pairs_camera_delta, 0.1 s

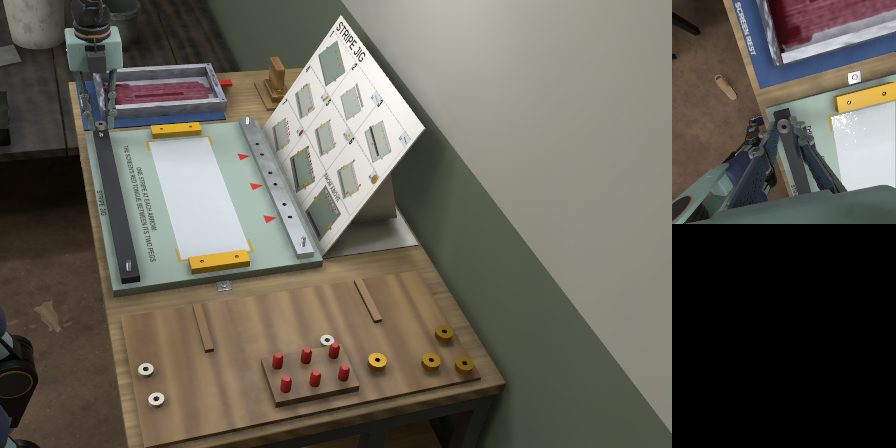R -465 -208 1551, -12 76 63, 94 -12 32, 21. Base. Camera 943, 12 -77 -63

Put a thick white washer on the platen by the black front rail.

position x=+0 y=+2 z=+2 grip=-21
